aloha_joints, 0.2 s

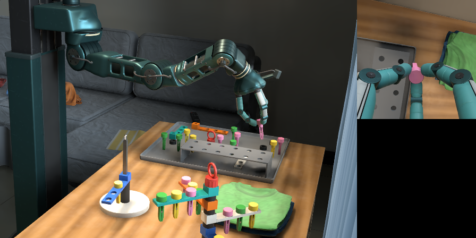R joints 18 82 40 44 -94 98, 752 -125 204, 40 -6 -91, -33 -94 -9, 18, tips 0 -17 152, 14 8 152, -16 9 152. Torso joints 417. Base. Camera 965 -1640 702, -28 90 -32, 95 31 5
[0.311, 1.436, 0.691, 0.767, -1.638, 1.716, 0.12, 0.000, -0.017, 0.152, 0.014, 0.008, 0.152, -0.016, 0.009, 0.152, 0.417, 0.000, 0.000, 0.000]

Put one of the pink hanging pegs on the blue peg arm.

[0.386, 1.469, 0.683, 0.774, -1.613, 1.703, 0.02, 0.000, -0.009, 0.148, 0.004, 0.003, 0.147, -0.005, 0.003, 0.146, 0.417, 0.000, 0.000, 0.000]
